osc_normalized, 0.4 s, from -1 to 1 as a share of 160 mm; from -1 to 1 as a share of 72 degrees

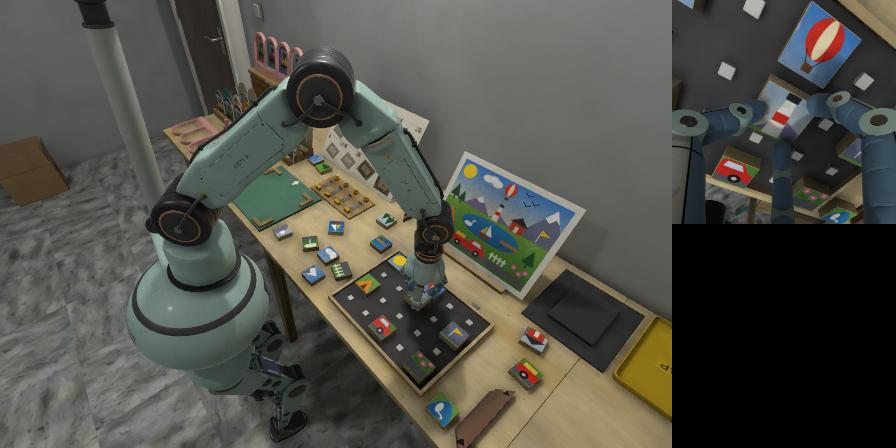R 394 -288 61, 1 0 -100, 12 -99 0, 43, tips 0 -26 145, 28 14 147, -28 14 146. Base. Camera -41 -633 805, 37 63 -69, 85 -53 -4

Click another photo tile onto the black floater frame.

[-0.006, 0.002, -0.078, 0.000, 0.000, 0.000, 0.60, 0.000, 0.000, 0.000, 0.000, 0.000, 0.000, 0.000, 0.000, 0.000, 0.000, 0.000, 0.000]
